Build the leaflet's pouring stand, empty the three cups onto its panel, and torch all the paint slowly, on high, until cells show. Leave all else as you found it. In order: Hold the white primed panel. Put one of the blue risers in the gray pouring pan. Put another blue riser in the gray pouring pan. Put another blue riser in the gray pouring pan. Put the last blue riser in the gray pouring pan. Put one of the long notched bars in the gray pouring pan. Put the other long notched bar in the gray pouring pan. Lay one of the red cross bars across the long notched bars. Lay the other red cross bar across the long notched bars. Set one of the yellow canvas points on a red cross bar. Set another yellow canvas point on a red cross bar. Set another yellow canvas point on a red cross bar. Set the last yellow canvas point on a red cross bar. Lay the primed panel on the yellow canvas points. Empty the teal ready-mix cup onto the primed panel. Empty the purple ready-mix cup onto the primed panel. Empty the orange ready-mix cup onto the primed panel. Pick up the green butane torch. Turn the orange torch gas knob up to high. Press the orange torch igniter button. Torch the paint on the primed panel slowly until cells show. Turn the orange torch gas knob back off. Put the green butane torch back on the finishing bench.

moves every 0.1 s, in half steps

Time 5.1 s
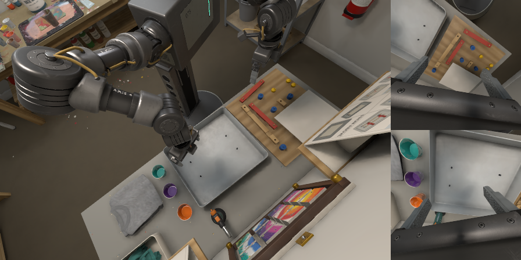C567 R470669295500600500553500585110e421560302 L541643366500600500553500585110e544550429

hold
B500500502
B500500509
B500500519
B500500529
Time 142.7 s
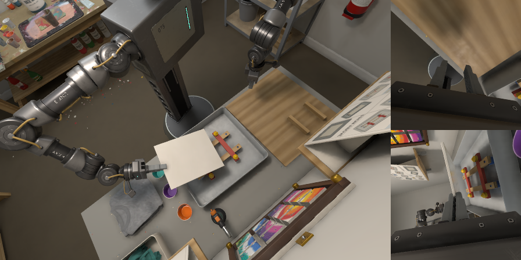C567 R444680282593531517471595486003e344609298 L545699391500600500469500405036e577606436

R530504506500494498500 L520498468492516492500e494484488
R558508510502490498500 L538498444486528486500e490488482
R580510514502486498500 L550496424480536480500
R596512518502484496500 L558494414478542476500
R594516518502484496500 L558494412476544476500
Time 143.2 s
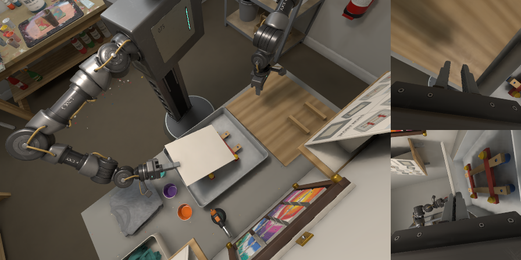C567 R460683285592530527474595484003e353618291 L554698375512598485445494417024e575604432

R576528516502488496500 L556494412476544476500
R552542512502492498500 L554492410476544476500
R526552508 L552490410476544476500e502510502
R508552502 L552492414476544476500e504512506
R500544500 L548492422478540478500
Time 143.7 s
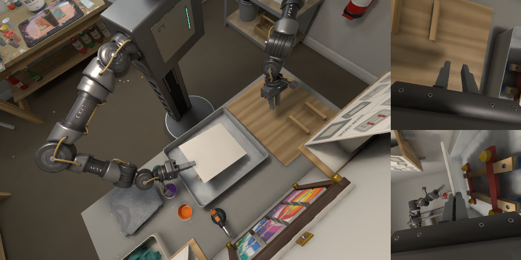C567 R473694288590528533476596483003e365629284 L569696352521589460416495446024e575606431

R498530500 L540494434482534482500
R500522502 L528494452486524486500
R500514502500500500517 L516496470490516492500
R500500502498500500500 L506498488
R502490504496500502521
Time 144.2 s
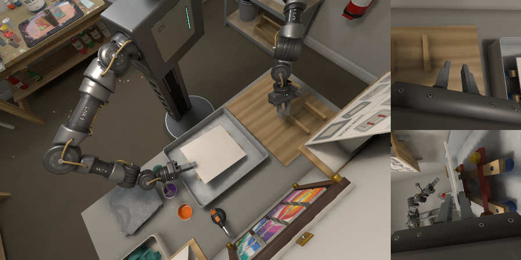C567 R473699288590528533476596483016e367632284 L575695341521582447407500464024e576610432

R502496502494500508500
R500508500492500512509
R500516498492500512500 L502500500
R500518500492500512509
R500518502492500512500
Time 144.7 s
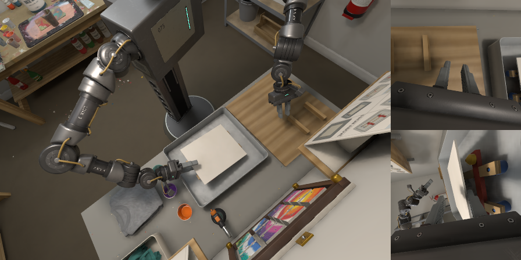C567 R473701288587539531468592477048e367630283 L575695341521582447407500464024e576610432

R500518502490500512510
R502518502490500512500
R504518502490498512509
R506518504492498512500
R506520504492500514509
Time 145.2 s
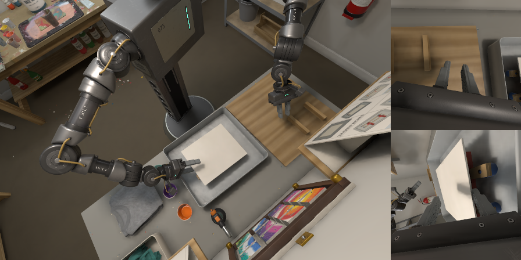C567 R473705288583549528459586469067e368630283 L575695341521582447407500464024e576610432

R506522506492500514500
R504520506490500512500
R502512504
R498502500
R486490496
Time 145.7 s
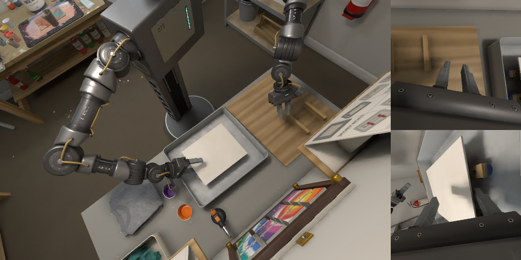C567 R475710289578558524452580464076e370630282 L575695341521582447407500464024e576610432

R474480492
R462470488
R456466488
R462470490
R474480492
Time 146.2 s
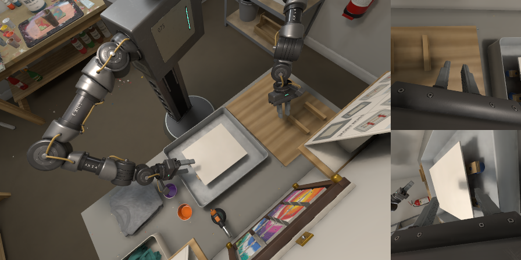C567 R465703286578558524452580464076e362624285 L575695341521582446407500464024e576610432

L500500500
hold
R500500500
hold
hold
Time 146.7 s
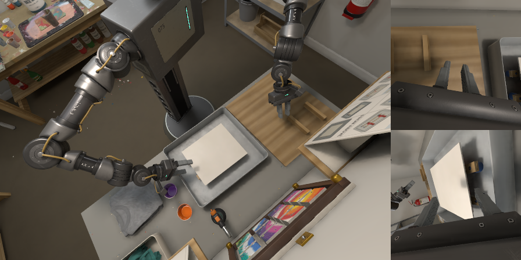C567 R464702286578558524452580464076e361623286 L575695341521582447407500464024e576610432

hold
R494484498
R484466496498500500508
R462446494490498500500
R436438492478494500500
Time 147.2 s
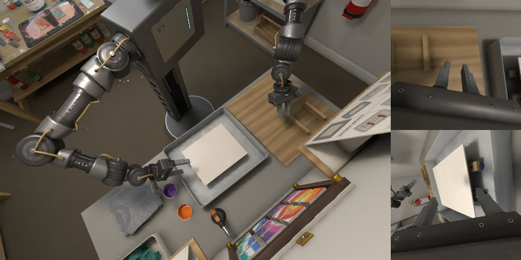C567 R462697285578558524452580463080e356619288 L575695341521582447407500464024e576610432

R412458496458488500500e424452556
R400492500442482500500
R396522500434478500500
R398540500434476504500
R404552500434476510500
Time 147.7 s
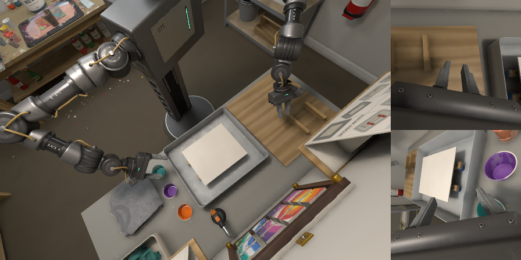C567 R437693284576565506460554426084e339607303 L575695341521582446407500464024e576610432

R410560500436476514500
R422558500444478514500
R434550500454480512500
R454536500468486508500
R472522500480492504500
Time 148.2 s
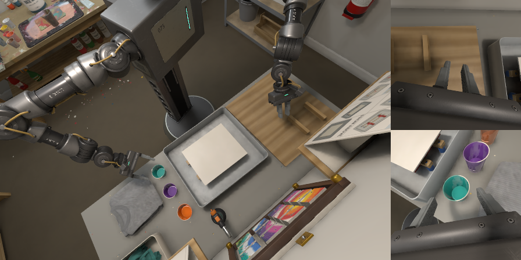C567 R416708284569571485475504403084e336605307 L575695341521582447407500464024e576610432

R488508502490496502500
R496502502
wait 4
R502500500
hold
hold
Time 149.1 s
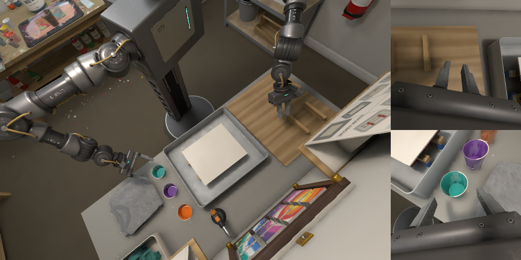C567 R414709284569571483476500403084e336605306 L575695341521582447407500464024e576610432

hold
R508508498
R518518496
R530530492
R538538490
R538540492
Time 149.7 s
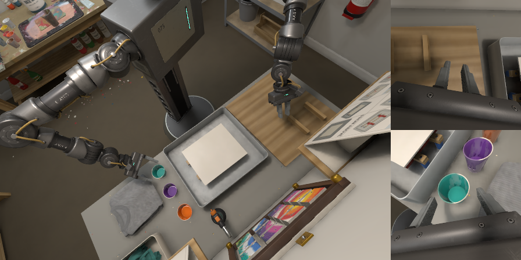C567 R420714283569571483476500403084e341611301 L575695341521582447407500464024e576610432

R536536492
R532532494
R528530494
R522524496
R516514496
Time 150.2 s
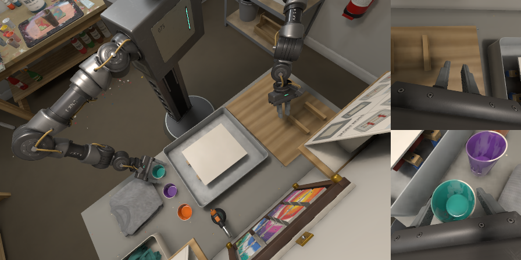C567 R428723281569571483476500403084e349619293 L575695341521582447407500464024e576610432

R508506498
hold
hold
R500500500500500500497
R500500500500500500496
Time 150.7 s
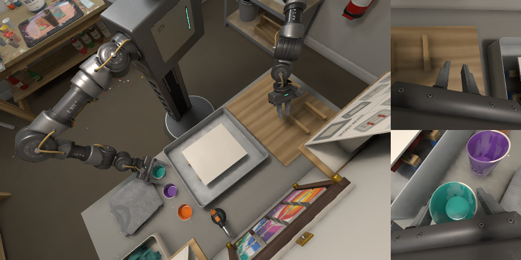C567 R429724280569571483476500403084e350620292 L575695341521582447407500464024e576610432

hold
R500498502500500500497
hold
R500500500500500500497
hold
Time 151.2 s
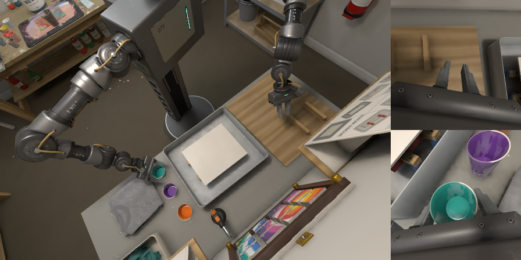C567 R429724281569571483476500403074e350620292 L575695341521582447407500464024e576610432

R500500500500500500497
hold
R500500500500500500497
hold
R500500500500500500497
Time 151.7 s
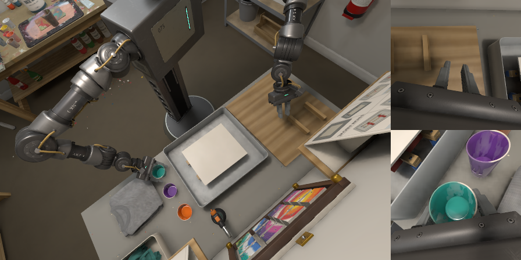C567 R429724280569571483476500403068e350620292 L575695341521582447407500464024e576610432

hold
R500498502500500500497
hold
R500500500500500500497
hold
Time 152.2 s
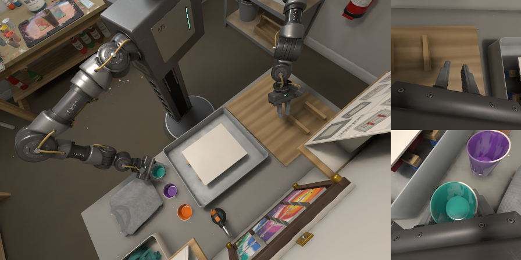C567 R429724281569571483476500403062e350620292 L575695341521582447407500464024e576610432

R500500500
R500496500
R500482500
R500464502
R500438502
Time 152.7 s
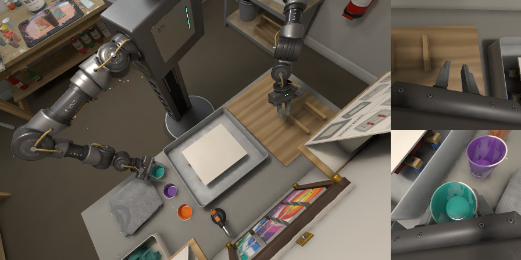C567 R429721280569571483476500403060e348617294 L575695341521582447407500464024e576610432

R504420504e450462544
R526422516506500502500
R554438530514500504500
R580462542518500506500
R598482548522500506500
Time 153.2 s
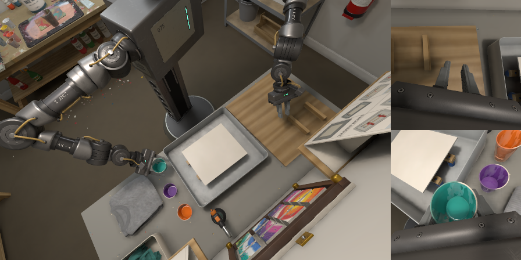C567 R439704286567574489476507403060e343613298 L575695341521582446407500464024e576610432

R602492552524500506500
R602492554524500506500
R600492556524500506500
R600492556524500508500
R600492554522500508500
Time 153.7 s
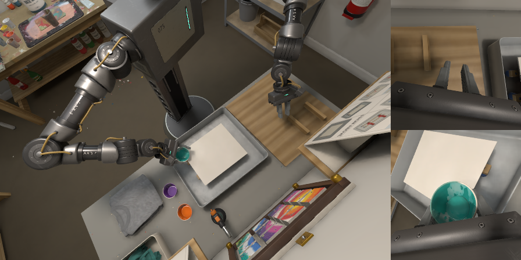C567 R463702299563578503475524406060e365623283 L575695341521582447407500464024e576610432

R604490554524500506500e622520452
R602490554524500506500e622514460
R598490552522500508500
R582492548520500506500
R570492540516500504500
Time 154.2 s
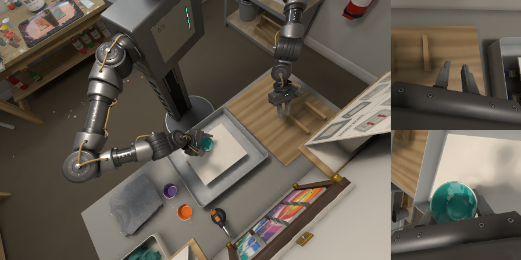C567 R491699314557579521472543414060e396628274 L576695341521582447407500464024e576610432

R546494526510500504500
R528496516506500502500
R512498508504500500500
hold
hold
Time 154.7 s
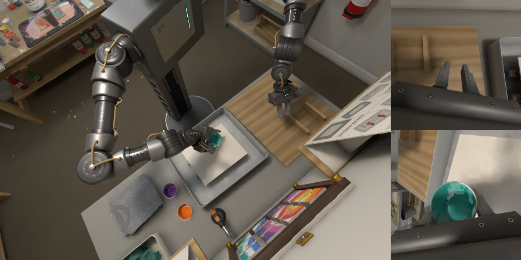C567 R498699318556579526472547417060e405629273 L575695341521582447407500464024e576610432

hold
hold
hold
R498500500
hold
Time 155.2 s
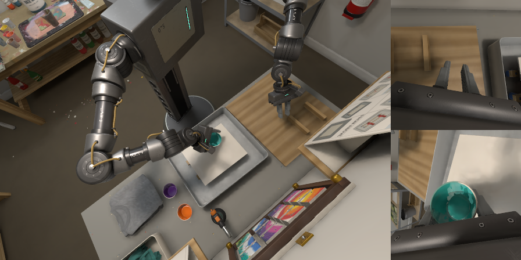C567 R498699318556579526472547417060e405629273 L575695341521582447407500464024e576610432

hold
R500500500
hold
R502500500504508502500
R504498500512520504500
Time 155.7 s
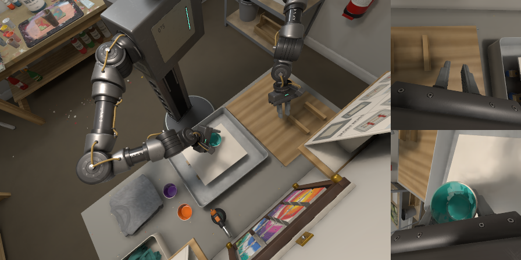C567 R498699318556579525470548418060e405629273 L575695341521582447407500464024e576610432

R508498498520530508500
R512498498526540510500
R514498498528546512500
R512498498530546512500e512498500
R512498496530546510500e510496500
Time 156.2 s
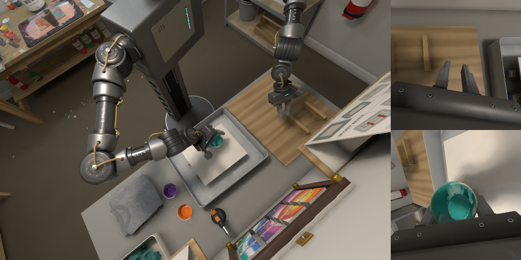C567 R501698317558578523440560446060e407630273 L575695341521582447407500464024e576610432

R512498496530548510500
R512498496530546510500
R512498496532544508500
R510498494534544504500
R508498494536544500500
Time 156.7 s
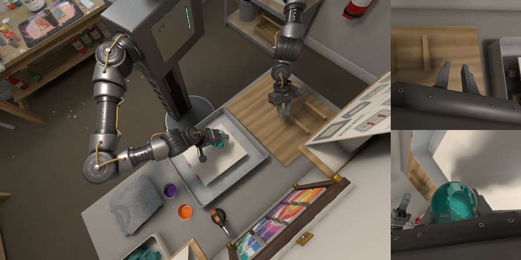C567 R504698316561577521423563493060e407631274 L575695341521582447407500464024e576610432

R508498490538542496500
R506498488540540492500
R506498488540540490500
R506498488540538490500
R506492488542536488500
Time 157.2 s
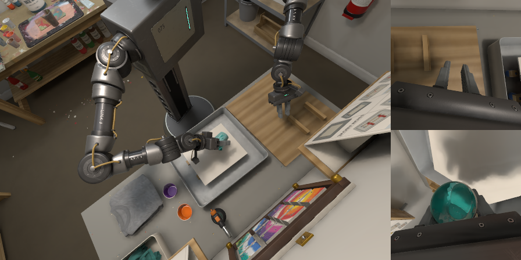C567 R506698313573565522433560543060e398637275 L575695341521582447407500464024e576610432

R504484488542534482500
R500474490544530476500
R494460488548524466500e446516516
R492448486548518460500
R488442486546514458500
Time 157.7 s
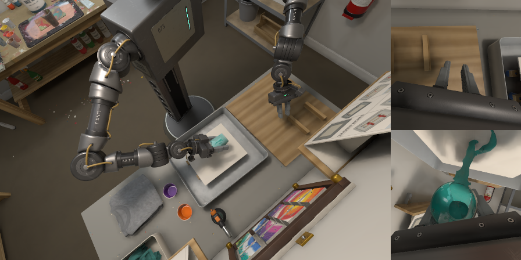C567 R505690310590536523461546580060e386641279 L575695341521582447407500464024e576610432

R490448488538510462500
R492462492528508472500
R496478496516504482500
R498490500
hold
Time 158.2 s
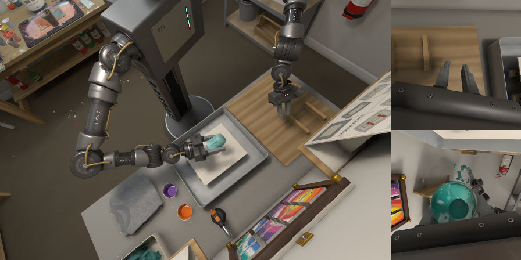C567 R504681308597511523475534590060e381645282 L575695341521582447407500464024e576610432

hold
hold
hold
hold
hold
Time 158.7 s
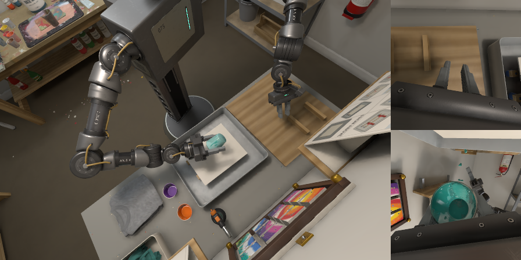C567 R504681308597511523475535590060e381645282 L575695341521582447407500464024e576610432

hold
R500500500
hold
hold
hold
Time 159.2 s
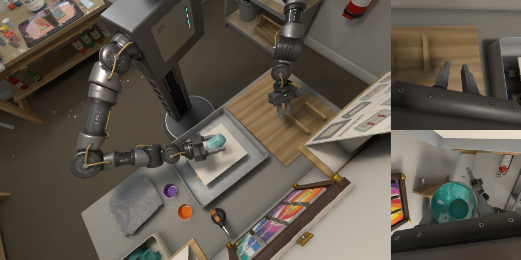C567 R504681308597511523475535590060e381645282 L575695341521582447407500464024e576610432

hold
hold
hold
hold
hold
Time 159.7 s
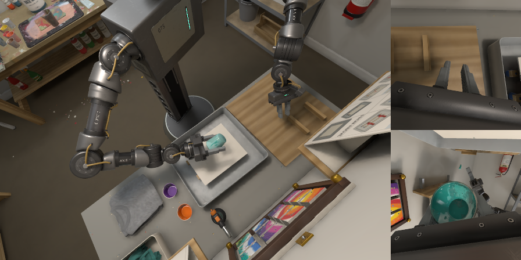C567 R504681308597511523475535590060e381645282 L575695341521582447407500464024e576610432

hold
hold
hold
hold
hold
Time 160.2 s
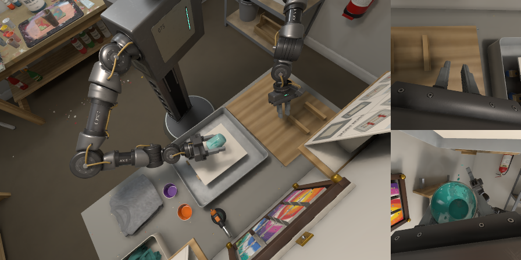C567 R504681308597511523475535590060e381645282 L575695341521582447407500464024e576610432

hold
hold
hold
hold
hold
